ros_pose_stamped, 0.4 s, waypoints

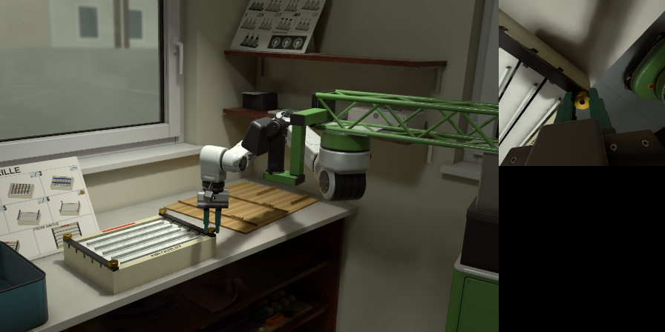R 696 129 98, 1 2 -100, -79 -62 -2, 23. Base. Camera -188 1331 678, 51 -82 -25, -84 -54 3
pose: {position: {x: 0.6961, y: 0.1285, z: 0.0976}, orientation: {x: -0.899, y: 0.438, z: -0.001, w: 0.011}}
gripper: {position: 0.0234}
base: {forward: 0.0000, left: 0.0000, turn_left: 0.000}

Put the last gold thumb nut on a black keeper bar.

pose: {position: {x: 0.6963, y: 0.1282, z: 0.0972}, orientation: {x: -0.870, y: 0.493, z: 0.001, w: 0.010}}
gripper: {position: 0.0334}
base: {forward: -0.0001, left: 0.0001, turn_left: 0.000}
